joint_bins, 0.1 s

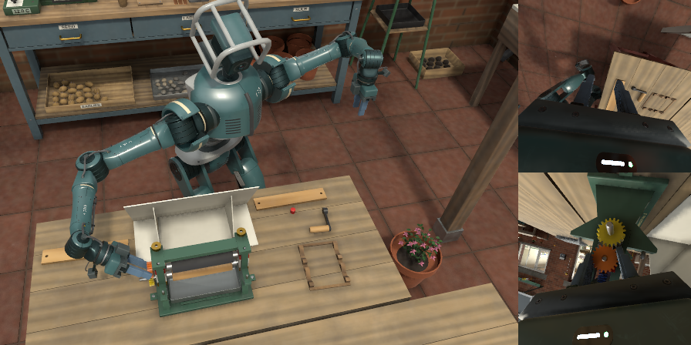R joints 118 112 -113 76 -43 79 68, 336 -585 159, 62 58 -52, -78 46 -42, 41. L joints 129 67 -99 107 -67 111 -76, 376 329 315, 0 0 -100, 87 -49 0, 38. Torso joints 346. Base. Camera 1053 -898 1372, -47 50 -73, 69 72 5

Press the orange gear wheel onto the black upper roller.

128 128 128 128 128 128 128 73 128 128 128 128 128 128 128 88 128 128 128 128
